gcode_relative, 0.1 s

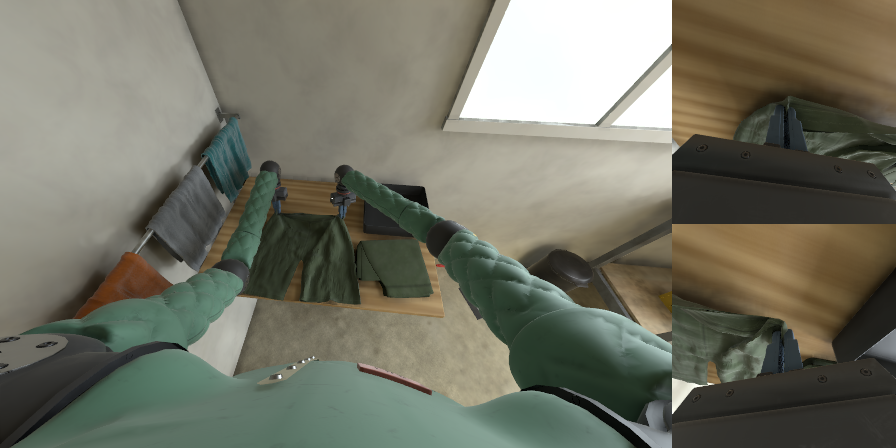R 841 49 854, -25 1 -97, 48 -87 -13, 4. L 841 368 852, -26 -1 -97, 0 -100 1, 4. Base. Head 6 52. Camera 144 10 1685, 61 6 -79, 10 -100 0

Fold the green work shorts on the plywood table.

T1 G91 G1 X3.1 Y-0.1 Z-8.0 A-0.4 B0.4 C-0.8 S0.0
T2 G91 G1 X2.7 Y0.0 Z-7.6 A0.1 B0.3 C0.0 S5.6
